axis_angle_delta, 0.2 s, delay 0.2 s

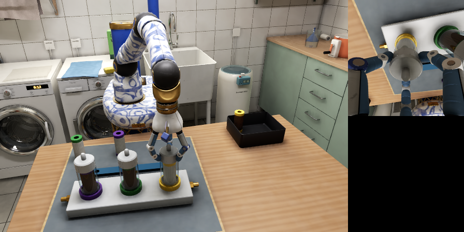R 625 133 1027, 0 0 -100, -64 -77 0, 51, tips 0 -34 146, 29 17 146, -29 17 146. Base. Camera 1278 70 1507, -88 11 -47, 13 99 -2

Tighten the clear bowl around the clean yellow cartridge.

position: 0.0 0.0 0.1; rotation: 0.00 0.00 -1.00 38.8; gripper: 3.7; thumb: 0.0 1.7 -0.6; index: -2.0 -1.1 -0.8; middle: 1.9 -1.3 -0.8
base: 0.0 0.0 0.0
